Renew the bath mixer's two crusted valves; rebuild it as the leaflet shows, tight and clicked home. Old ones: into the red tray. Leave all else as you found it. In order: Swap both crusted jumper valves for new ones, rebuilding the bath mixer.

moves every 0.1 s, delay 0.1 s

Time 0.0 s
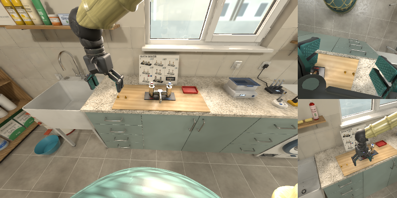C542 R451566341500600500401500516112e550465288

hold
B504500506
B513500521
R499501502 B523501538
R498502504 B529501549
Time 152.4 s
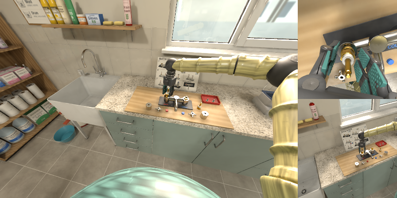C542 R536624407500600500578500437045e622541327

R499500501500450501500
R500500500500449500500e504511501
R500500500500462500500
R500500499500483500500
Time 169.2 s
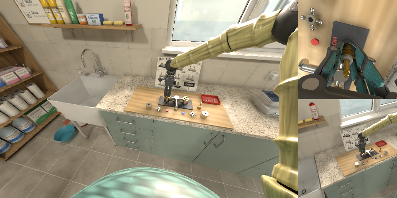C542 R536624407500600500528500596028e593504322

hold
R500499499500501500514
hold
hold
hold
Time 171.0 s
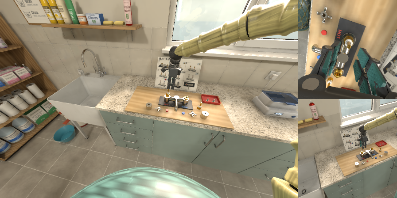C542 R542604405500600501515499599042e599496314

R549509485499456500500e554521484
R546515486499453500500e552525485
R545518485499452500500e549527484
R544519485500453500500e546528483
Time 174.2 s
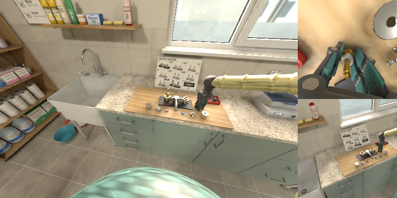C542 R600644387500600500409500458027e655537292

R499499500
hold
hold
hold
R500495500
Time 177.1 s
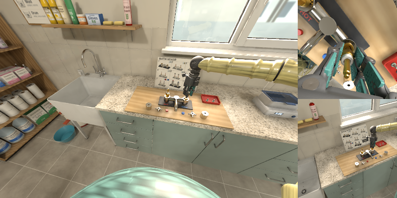C542 R573618398500600500593500536027e647541305

hold
R499503500
R499506501500501500500
R499507501500508499500
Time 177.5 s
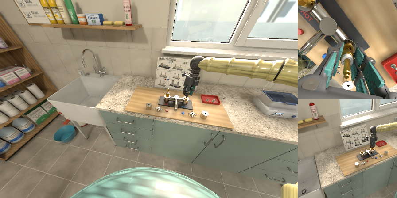C542 R573618398500600500593500536027e647541305

R499505500500515499500
R499505499500518500500e500501501
R500505499500518500500e501502500
R501505500500511500500
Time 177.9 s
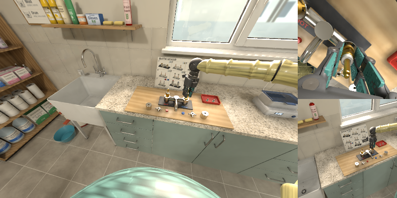C542 R573621399500600500598500518027e646541306

R500504500
R499504500
R499504500
hold
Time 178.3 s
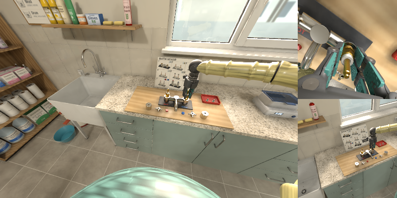C542 R573623399500600500600500509027e646542306

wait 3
R499501500
R499502500
hold
hold
R499502500501522500500
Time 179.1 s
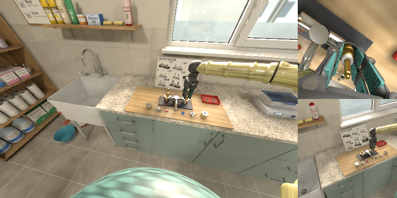C542 R573624399500600500600500509027e646542307

R499502500501543500500e498495500
R499502500500551500500
R499502500500552500500e496491500
R499502500500552499500
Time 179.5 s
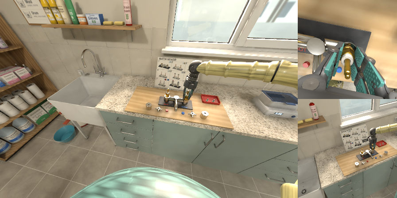C542 R573624399500600500587500450027e645538306

R499502500500552499500e495491501
R499502500500552499500
R499502500500552499500e494489501
R499502500500552499500
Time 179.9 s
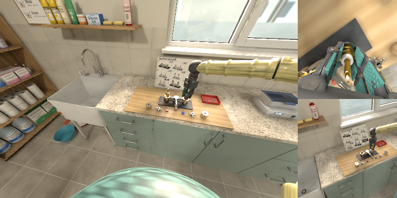C542 R573624399500600500527500404027e642533307

R499502500500551499500e493488501
R499502500500551499500
R499502500500551500500e492487500
R499501500500551500500e492488500
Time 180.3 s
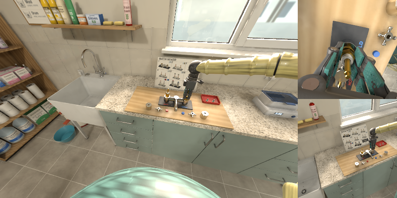C542 R573624399500600500452500412027e639528307

R499501500500552499500
R499501500500552499500e490485501
R499501500500552499500
R499501500500552499500e488484501
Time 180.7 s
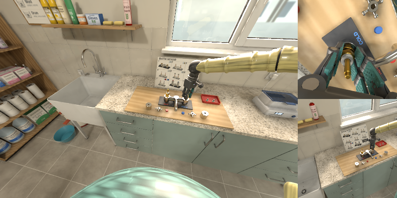C542 R573624399499600500404499472027e635521307

R499501500500551499500
R499501500500550499500e485482501
R499501500500551499500
R499501500500552499500e482481502
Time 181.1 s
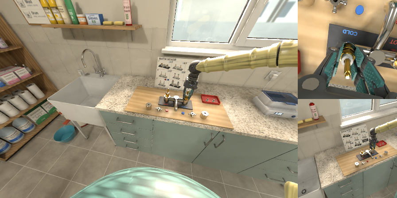C542 R573624399499600500408499539027e631516307

R499501500500551499500
R499500500500551499500e478480502
R499499500499551499500
R499498500499551499500e474479502
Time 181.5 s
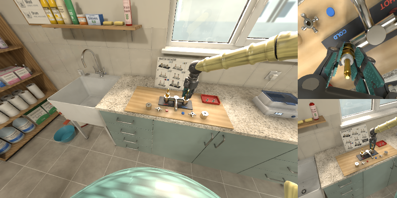C542 R573625399499600501461499592027e623507307

R499496500499551499500e473479502
R499495500499552499500e471479501
R499494500499548499500e471480501
R499494500500530499500e480487501
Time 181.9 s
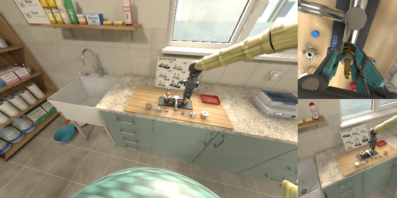C542 R573624398499600501537500593027e611498307

R499494500500511499500
hold
hold
R500494500500499500518
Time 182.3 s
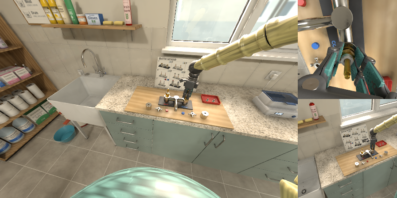C542 R573624398500600500561500579027e606495308

hold
hold
hold
R499502500499497500500
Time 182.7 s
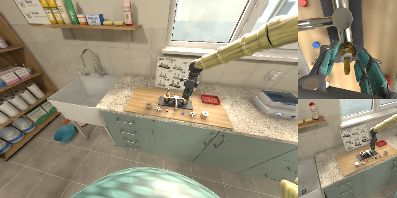C542 R573623399500600501560500580045e607495308

R499502499499478500500
R500501499500457500500e525516499
R500501499500449500500e531521498
R501500500500447501500
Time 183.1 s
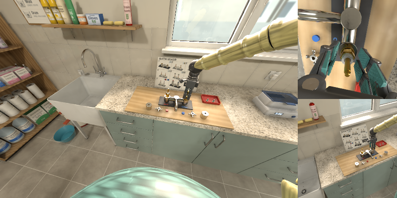C542 R573623398500600500531500595045e612498307

R500501500500447501500e526522498
R499500500500447500500e524522499
R499500500500447500500
R499500500500448500500e520521500
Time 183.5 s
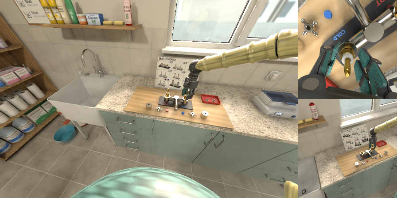C542 R573623398500600500453500588045e624508307

R499501500500447500500
R500501500500447501500e517521500
R500500500499447501500e516520500
R500500500500447500500e514519500
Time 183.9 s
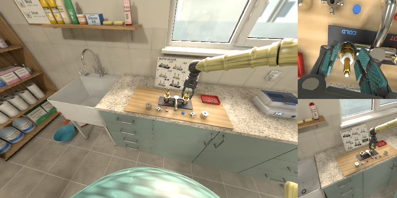C542 R573624399500600500402500518045e634519306

R499500500500447500500
R499501499500447500500e511518500
R499500500500447500500
R500501499499447500500e510516500
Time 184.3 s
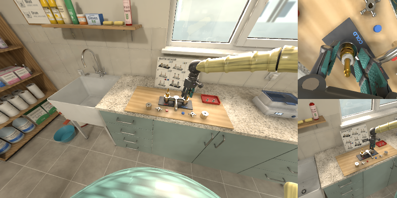C542 R573623399500600500414500450045e637524306

R499500500500447501500
R499501500500447501500e509515500
R500500500500447500500
R500500500500447500500e507514500
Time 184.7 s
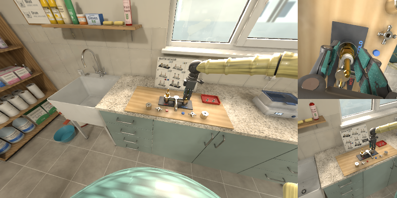C542 R573624398500600500476500403045e641531306

R499499500500448500500
R499501499500449500500e506513500
R500500500500449500500
R500500500499450501500e505512500
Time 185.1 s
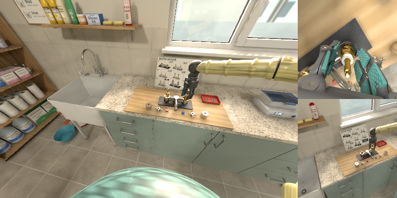C542 R573624398500600500552500415045e644536306

R499500500499450500500
R499501500500450500500e505512500
R499500500500464500500
R500500499500486500500
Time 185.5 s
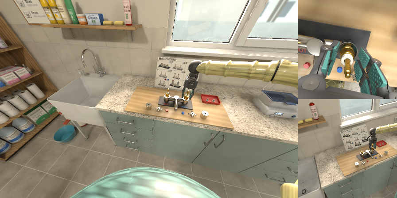C542 R573624398500600500597500475045e646541306

hold
R499499500500500500500
hold
R500500500500500500460
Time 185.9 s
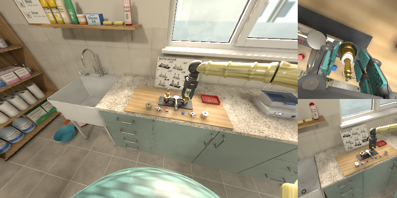C542 R573624398500600500599500488045e646541306

R500500500500500500460
R500500500500500500460
R499500500500500500490
R499500500500501500490
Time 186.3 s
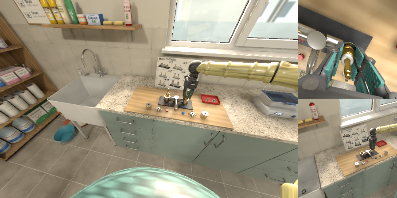C542 R573624398500600500599500488027e646541306

R500500500500516500490
R500500500500536500500e498495500
R500500500500547500500
R500500500500551500500e496490500
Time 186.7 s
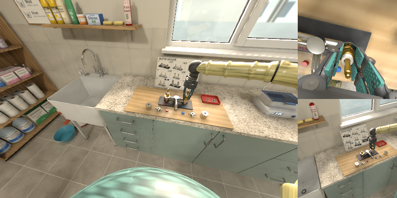C542 R573624398500600500593500463027e646540306

R500500500500551499500
R500500500500550499500e496491500
R500500499500550499500
R500499499500550499500e494488500
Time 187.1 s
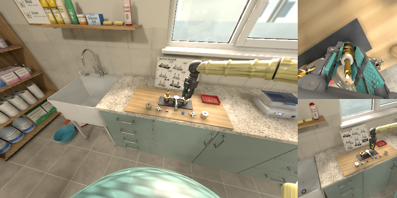C542 R573624399499600500532500405027e643535306

R500499499500551499500
R500499499500552499500e492486500
R500499499500552499500
R500499499500553499500e491485501
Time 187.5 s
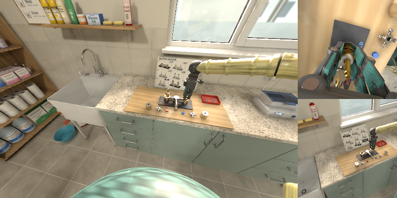C542 R573624398499600500465500406027e641530306

R500499499499553499500
R500499499499553499500e490485501
R500499499499553499500
R500499499499553499500e487483501
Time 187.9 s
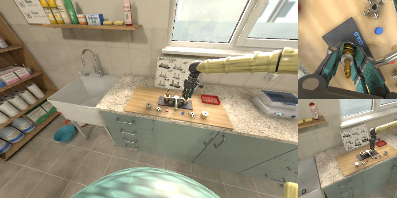C542 R573624399499600501405499469027e636522306

R500499499499553499500e486483501
R500499499499554499500e485482501
R500499499500554499500
R499499499500553499500e482479501
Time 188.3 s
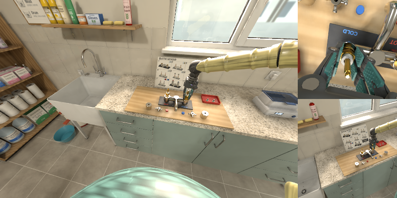C542 R573624399499600500408499539027e632516306

R499499499499553499500
R500499499499553499500e478479502
R499499499499553499500e477480502
R499499499499553499500e475479502
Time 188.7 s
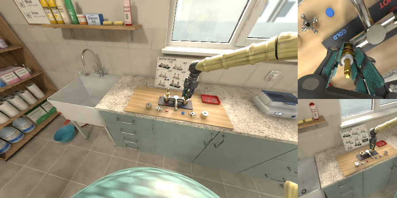C542 R573624399499600501464499593027e624508307

R499498499499553499500e472478502
R499498499499553499500
R500498499499545499500e472482502
R500498499499524499500
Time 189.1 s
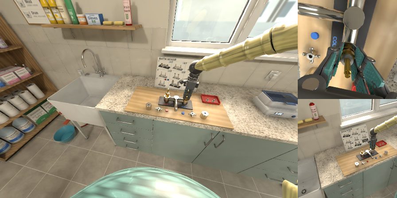C542 R573624398499600501542500591027e612498307

hold
hold
R500498499499500499518
hold
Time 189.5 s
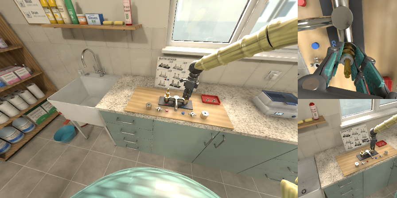C542 R573624398499600501561500579027e608496308

hold
R499500500500499500500
R499501501500498500500
R499500500500482500500e513508500
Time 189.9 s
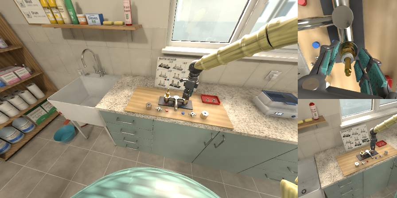C542 R573624398500600500560500580045e608496308

R499499500500460500500
R501500500500450500500e529520498
R500501500500448501500
R500501500499447501500e527523498
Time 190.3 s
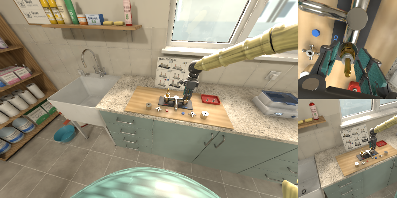C542 R573624399500600500516500599045e616502307

R499499500499446500500e524522499
R499500500500447500500
R500500500500447501500e520520499
R499500500500447501500e520522499
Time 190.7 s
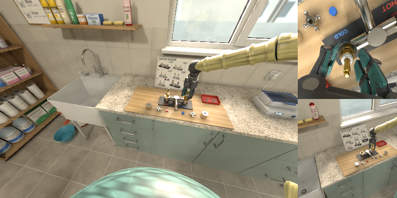C542 R573624398500600500440500580045e626511307

R500500499500447500500
R500500499500448500500e514518499
R498500500500447500500
R499500500500447500500e513519500
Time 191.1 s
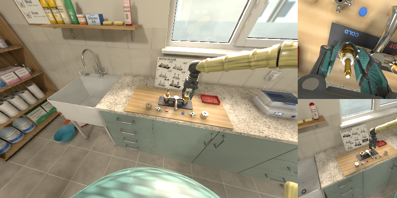C542 R573624398500600500401500512045e634519306

R500500500499447501500
R500500500499447501500e511517500
R499500500500447500500
R499500500500447500500e508514500
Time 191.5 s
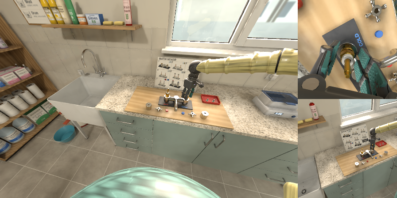C542 R573624398500600500423500436045e639527306

R499500500500447500500
R500500500500448501500e508514499
R500500500500449501500
R499500500500450500500e506513500
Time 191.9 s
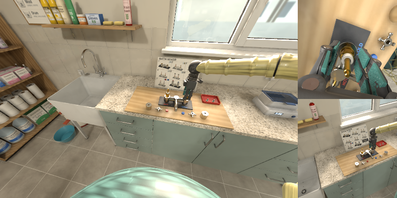C542 R573624398500600500502500400045e643534306

R499500500500450500500
R500500499500449500500e506513500
R500499500500450501500
R500500500500450500500e504510500
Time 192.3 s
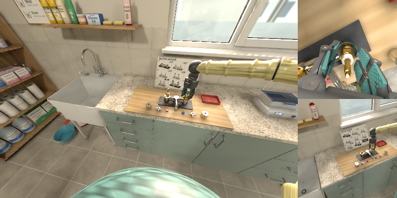C542 R573624398500600500564500423045e645538306

R499500500500449500500
R498500499500459500500e503509501
R499499500500480500500
hold
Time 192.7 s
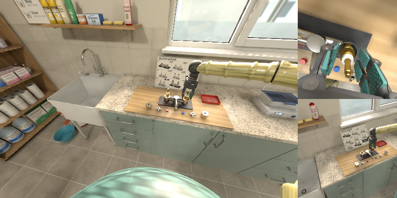C542 R573624398500600500599500486045e646542306

R500500500500499500500
hold
hold
R500500500500501500460
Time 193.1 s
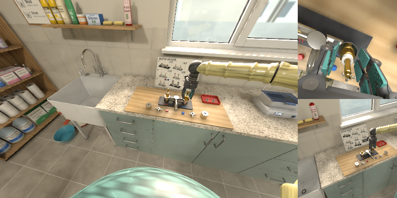C542 R573624398500600500599500488045e646542306

R499500500500501500460
R499500500500500500460
R499499500500500500490
R499499500500510500490
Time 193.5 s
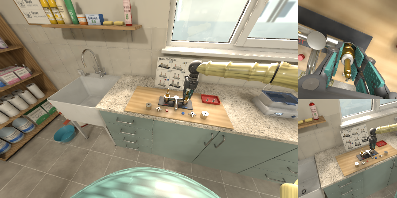C542 R573624398500600500599500487027e646542306

R500499500500529500490
R500499500500544500500e497493500
R500499500500550500500
R499499500500551499500e496491500
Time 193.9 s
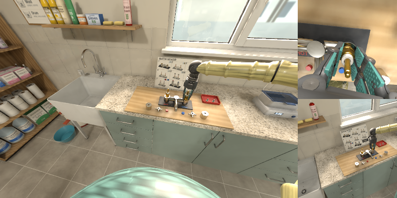C542 R573624398500600500587500451027e646540306

R499499499500551499500
R500499499500550499500
R500499499500550499500e494488500
R500499499500551499500
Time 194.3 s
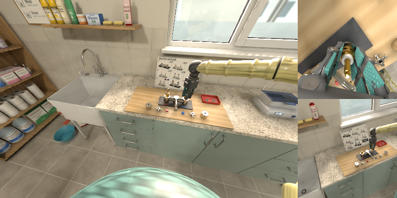C542 R573624398500600500528500404027e643535306

R500499499500552499500e493488501
R500499499500552499500
R500499499500553499500e492486501
R500499499500553499500
